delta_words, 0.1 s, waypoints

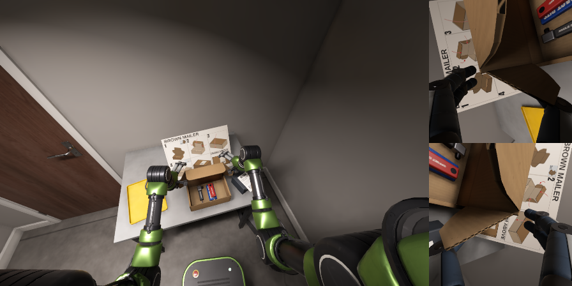R 62 744 504, -58 63 52, -44 -78 44, 82, tips 0 -51 145, 12 48 147, -12 49 147. L -181 746 437, 24 63 74, -16 78 -61, 82, tips 0 51 145, 12 -49 147, -12 -49 147. Base. Camera 941, 0 75 66, 100 0 0

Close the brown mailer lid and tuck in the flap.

R left 20 down 5 near 25 tipaway 4 tipleft 1 close 1t500501500i500500500m500500500 L right 30 down 5 near 15 tipaway 3 tipleft 1 close 1t500499501i500500500m500500500 B500500500
